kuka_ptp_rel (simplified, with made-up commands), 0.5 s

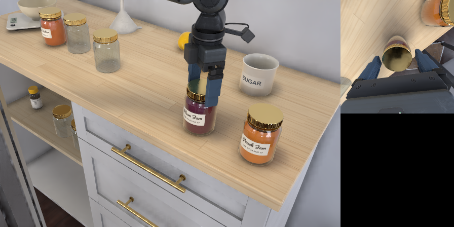R joints 39 100 101 83 79 80 -32, 445 -606 113, 0 0 -100, -100 -3 0, 94. Torso joints 366. Camera -153 -339 524, 76 -24 -60, -28 -96 3

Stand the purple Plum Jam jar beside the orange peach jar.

PTP_REL {A1 -2.32, A2 5.29, A3 -4.18, A4 3.02, A5 -4.42, A6 4.00, A7 -0.90}
